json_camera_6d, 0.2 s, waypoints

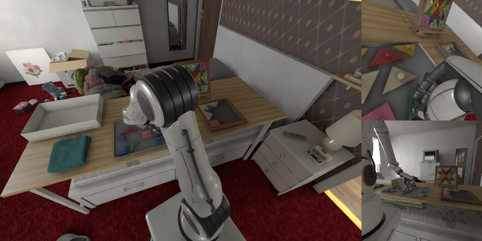R -140 61 901, 3 67 74, 67 -56 49, 5, tips 22 53 177, 34 79 178, 9 79 178, -14 59 83, -31 58 75. Base. Camera 728, 0 -69 -72
{"arm": {"position": [-0.140, 0.061, 0.901], "rotation": [-0.742, -0.484, 0.464, 0.670, -0.561, 0.485], "gripper": 0.005, "thumb": [0.022, 0.053, 0.177], "index": [0.034, 0.079, 0.178], "middle": [0.009, 0.079, 0.178], "ring": [-0.014, 0.059, 0.083], "little": [-0.031, 0.058, 0.075]}, "base": [0.000, 0.000, 0.000]}

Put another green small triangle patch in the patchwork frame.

{"arm": {"position": [-0.140, 0.060, 0.901], "rotation": [-0.742, -0.484, 0.464, 0.670, -0.563, 0.484], "gripper": 0.000, "thumb": [0.022, 0.058, 0.175], "index": [0.034, 0.076, 0.177], "middle": [0.009, 0.076, 0.177], "ring": [-0.014, 0.060, 0.082], "little": [-0.030, 0.059, 0.074]}, "base": [0.000, 0.000, 0.000]}
